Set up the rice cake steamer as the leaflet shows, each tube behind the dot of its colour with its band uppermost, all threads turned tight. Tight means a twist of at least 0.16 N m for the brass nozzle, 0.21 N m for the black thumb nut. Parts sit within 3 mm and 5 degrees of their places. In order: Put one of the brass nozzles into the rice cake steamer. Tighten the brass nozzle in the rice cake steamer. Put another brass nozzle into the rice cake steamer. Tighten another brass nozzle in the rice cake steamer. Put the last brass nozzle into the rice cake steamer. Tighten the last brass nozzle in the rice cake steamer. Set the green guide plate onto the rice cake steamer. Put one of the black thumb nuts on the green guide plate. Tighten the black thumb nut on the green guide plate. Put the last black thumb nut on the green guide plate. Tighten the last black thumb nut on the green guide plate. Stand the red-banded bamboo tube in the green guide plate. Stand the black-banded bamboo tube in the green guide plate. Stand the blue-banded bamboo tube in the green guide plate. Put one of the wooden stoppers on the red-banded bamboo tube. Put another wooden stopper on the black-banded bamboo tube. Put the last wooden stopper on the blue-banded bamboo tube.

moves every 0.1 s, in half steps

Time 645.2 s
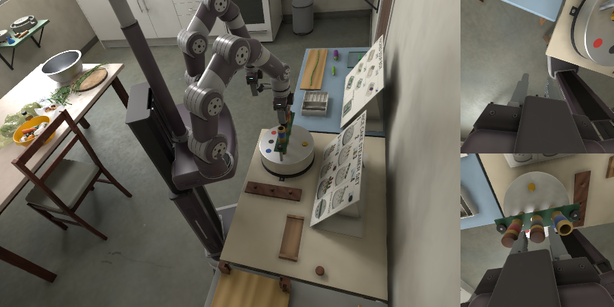C547 R519711482500600500468500405044e484606447 L493722546500600500481500402036e470601531

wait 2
R497498497
R497494497
R498488499
R499478496
R499466490
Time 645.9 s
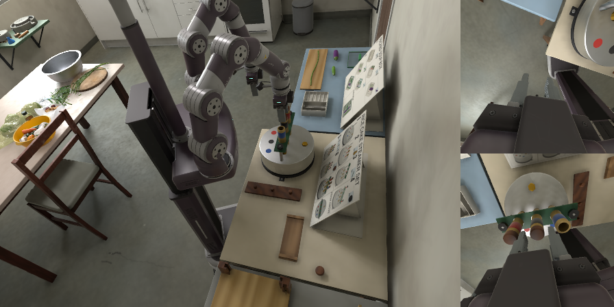C547 R519708482500600500468500405044e483605446 L493722546500600500481500402036e470601531

R500464473500506500500
R501468448500512500500
R506480419500518500504
R508496393500524500500
R508516379500528500500
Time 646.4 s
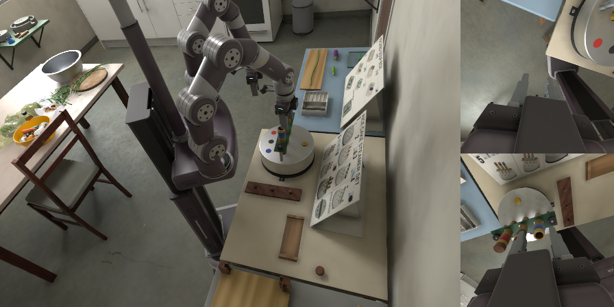C547 R521703462500600501454501411048e479599435 L493722546500600500481500402036e470601531

R506536377498528501500
R504548380498526501500
R505554382498526501500
R506556384498526501500
R505556382498524499500
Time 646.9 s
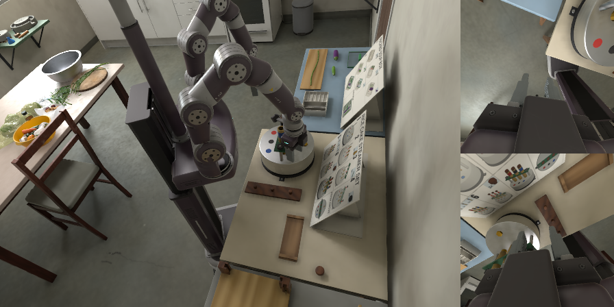C547 R523717431499600502434501425048e485602424 L493722546500600500481500402036e470601531

R505556382498524499500
R505554382498526499500
R505554382498526499500
R504554380496524499500
R505554382496524499500e527548430 Le501500502
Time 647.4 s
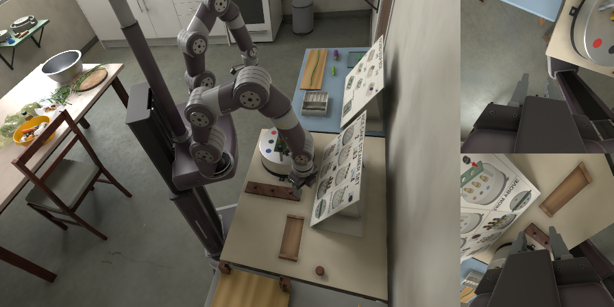C547 R525730402500600502420501440048e496611407 L493722546500600500481500402036e470601531

R505556382498524499500
R505554382498524499500
R505556382496524499500
R506556384496524499500
R506556384496524499500
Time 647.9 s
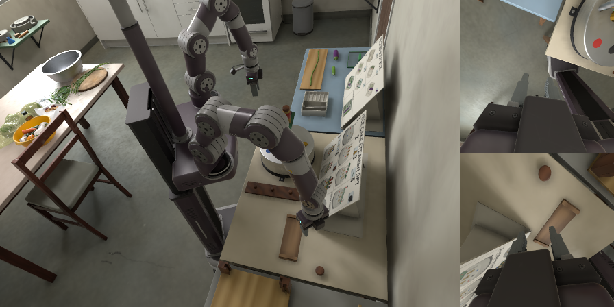C547 R528747368500600502408500462048e501626386 L494722546500600500481500402036e470601531

R505552388496524499500
R505548396498522499500
R503540412498518499500
R502530435498512499500
R500526458498508499500
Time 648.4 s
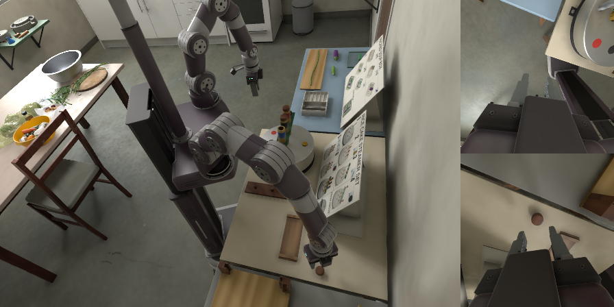C547 R529758345500600502403500477048e502642370 L494722546500600500481500402036e470601531

R498528480
R500524494
R500518500498500501500
R498508501
hold
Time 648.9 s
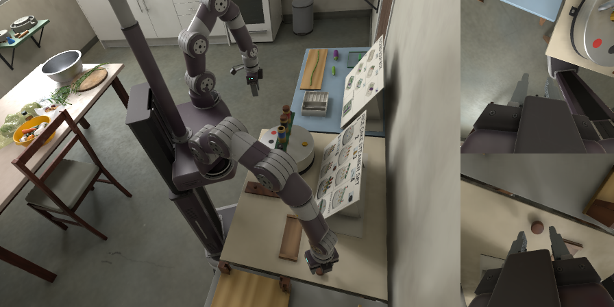C547 R530764343500600501402500478048e503648368 L494722546500600500481500402036e470601531

R498498501
hold
hold
hold
R499498502
R497498505
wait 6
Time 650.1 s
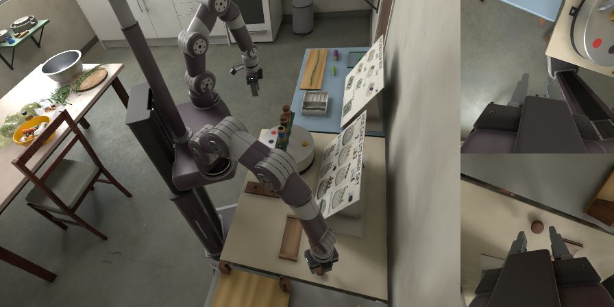C547 R530764343500600501402500478048e503648368 L494722546500600500481500402036e470601531

R498506501
R498514501
R498524499498502499500
R498532499
R498526501
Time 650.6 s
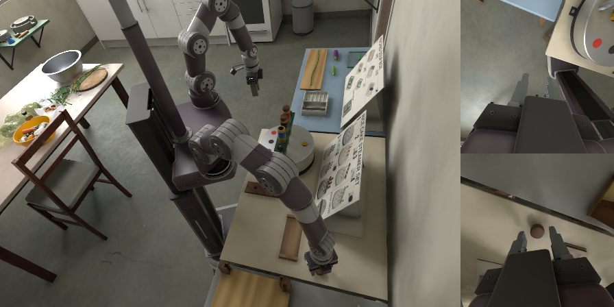C547 R529769343500600500402500479048e503652367 L494722546500600500481500402036e470601531

R498516501
R498508501
hold
hold
R498496501500500500460
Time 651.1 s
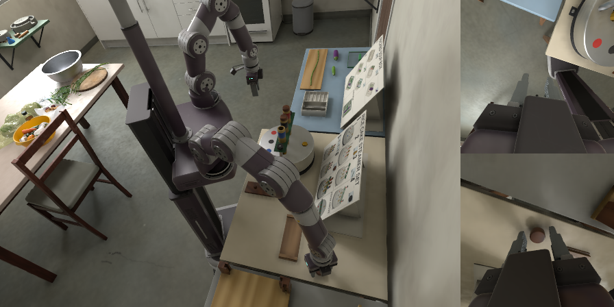C547 R529772343500600500402500479048e504655367 L494722546500600500481500402036e470601531

R498498501500500500460
R498500501500500500460
R498500501500500500490
R498500501500500500490
R498500501500500500490
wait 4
R498492501
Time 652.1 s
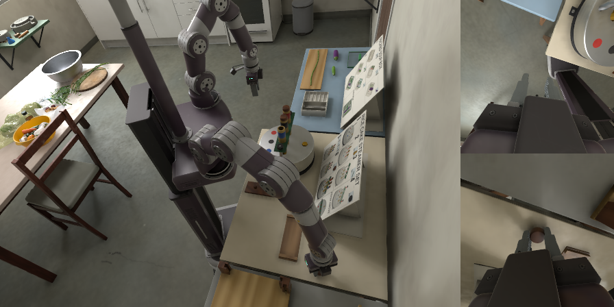C547 R530772343500600500402500479029e504655367 L493722546500600500481500402036e470601531

R497482505
R496472516500498500500
R494466531500492500500
R493460554500486500500
R489454578502482499500
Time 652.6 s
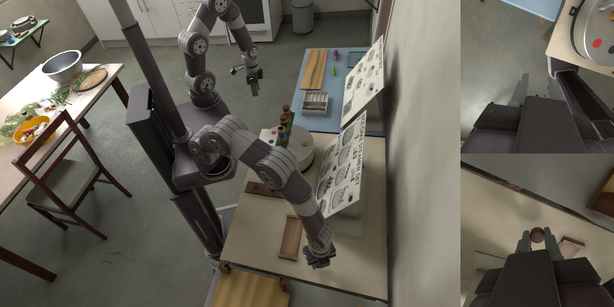C547 R529765349500600499403500474029e504646371 L494722546500600500481500402036e470601531

R487444598502478499500
R486436608502474501500
R485432613502472501500
R485432613502472501500
R485434613502472501500
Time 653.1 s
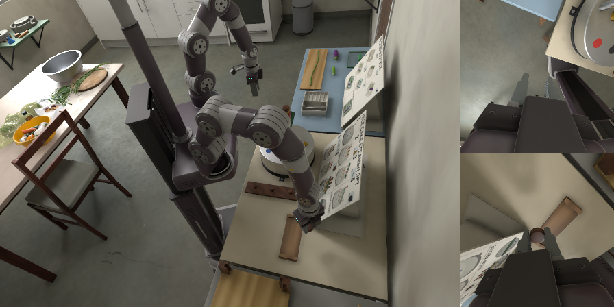C547 R526748378501600499412500452029e502626390 L494722546500600500481500402036e470601531

R485434613502474501500
R485434613502474501500
R485434613502472501500
R485434613502472501500
R485434613502472501500
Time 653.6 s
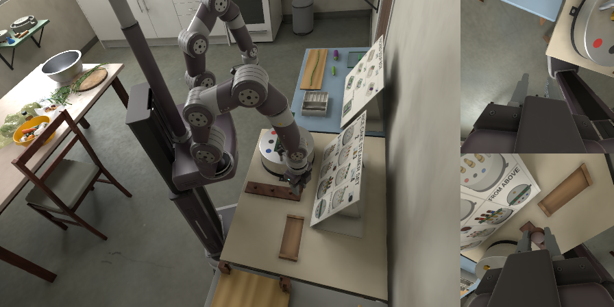C547 R522730408501600498427499431029e493610412 L493722546500600500481500402036e470601531

R485434613502472501500
R485436613504472501500
R485434613504472501500
R487434612503472503500
R487436612503472503500
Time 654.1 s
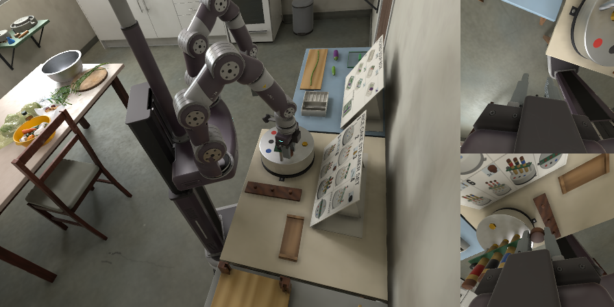C547 R518713439501600498448499415029e479600426 L493722546500600500481500402036e470601531

R488438614502472501500
R488442608502474501500
R489452597503478503500
R491466576502484501500
R495482554502488501500
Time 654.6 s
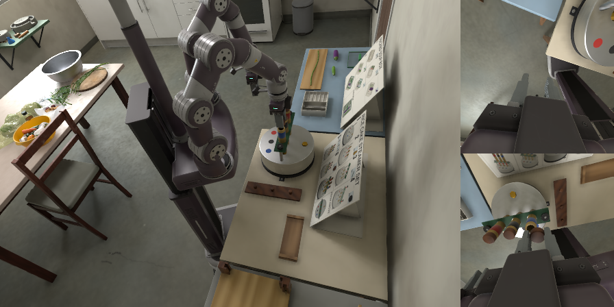C547 R515699465501600499467499406029e474597433 L493722546500600500481500402036e470601531

R496504528
R496520509
R498526501502498499500
R499522498
R499514498
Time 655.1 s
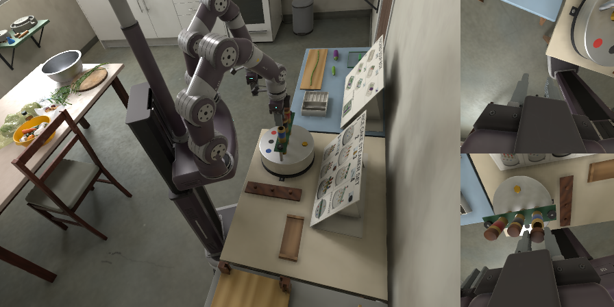C547 R514704469500600500471500404029e476599437 L493722546500600500481500402036e470601531

R499508498
R498504499
hold
hold
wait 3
R499498496
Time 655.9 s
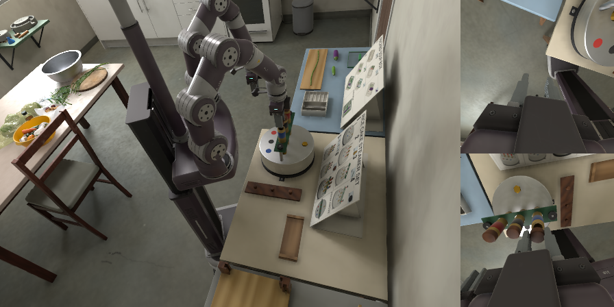C547 R514705469500600500471500404029e477599437 L493722546500600500481500402036e470601531

hold
R499500496
hold
hold
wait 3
R499506496
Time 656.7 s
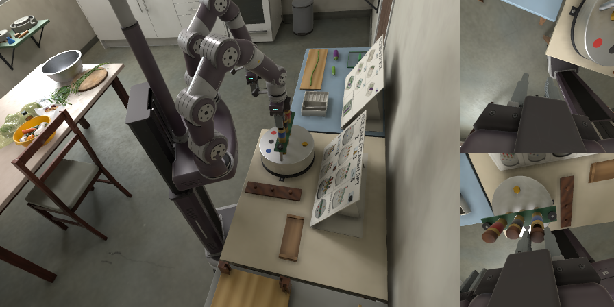C547 R514705469500600500471500404029e477599437 L493722546500600500481500402036e470601531

R499514496
R499518496
R499518496
R499518498
R498516499
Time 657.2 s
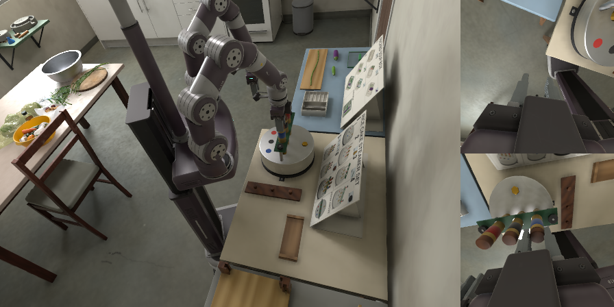C547 R515711468500600500471500404029e479601439 L493722546500600500481500402036e470601531

R498508499
hold
hold
R499500496500500500515
hold
hold
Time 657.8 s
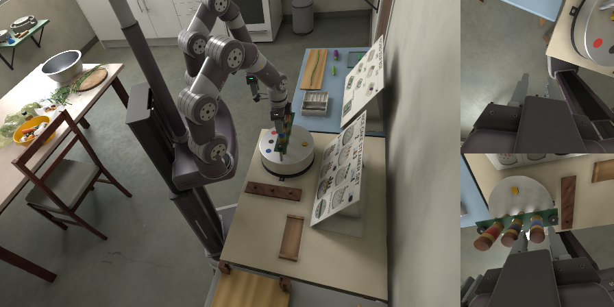C547 R515711468500600500471500404044e480602439 L493722546500600500481500402036e470601531

R498498499
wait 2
R499494498
R499488498
R499478496500502500500
R496466495
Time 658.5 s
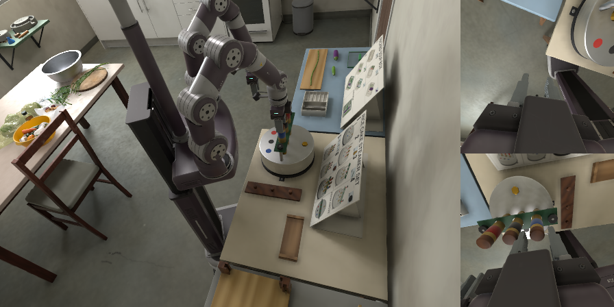C547 R515709468500600500470500405044e479601438 L493722546500600500481500402036e470601531

R496464478500508500500
R493470454500520500500
R491476428500532500500
R488478401500540500500e472472448
R484482390500542500500e472468454 Le495502497
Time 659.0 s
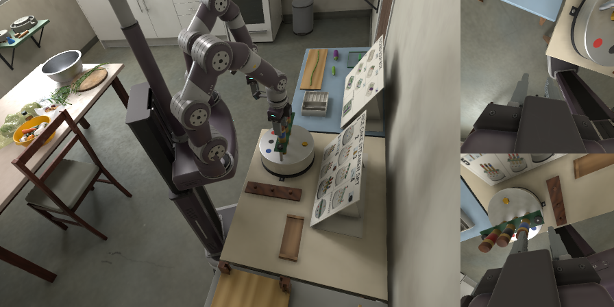C547 R513701454500600501450501413044e471595428 L493722546500600500481500402036e471600531

R486488394498538501500e480470460 Le491504492
R488492410498530501500
R489494428498520501500
R492496450498510501500
R495496468
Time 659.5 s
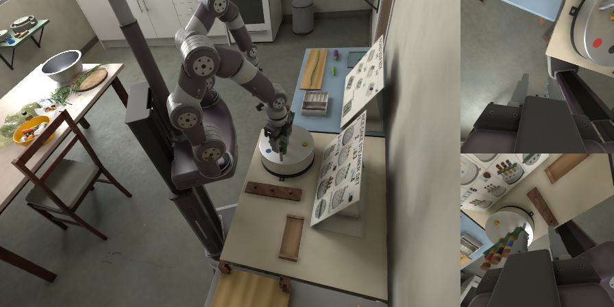C547 R510699432500600502431501428044e466590420 L493722546500600500481500402036e469601530

R499498482496502499500
hold
hold
R498500499500500500500
hold
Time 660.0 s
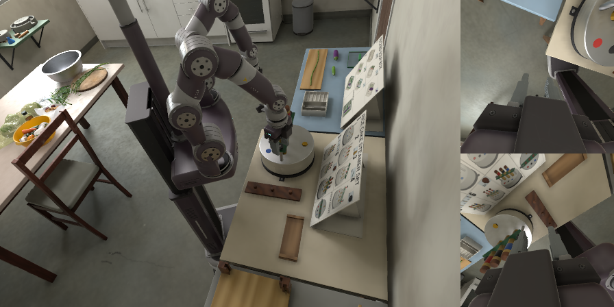C547 R510699430500600500430500428044e466590419 L493722546500600500481500402036e469601530

hold
R499498498
hold
hold
hold
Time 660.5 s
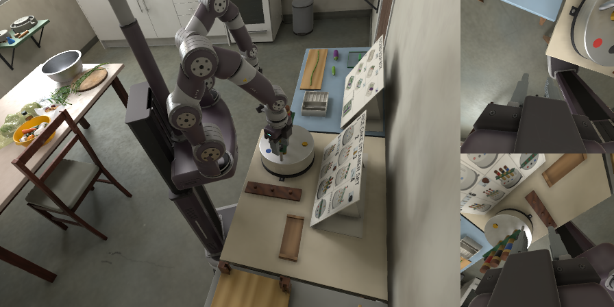C547 R510699430500600500430500428044e465590419 L493722546500600500481500402036e469601530

hold
hold
hold
hold
hold
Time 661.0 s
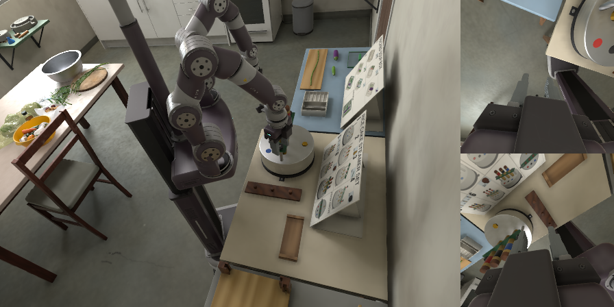C547 R510699430500600500430500428044e466590419 L493722546500600500481500402036e469601530

done
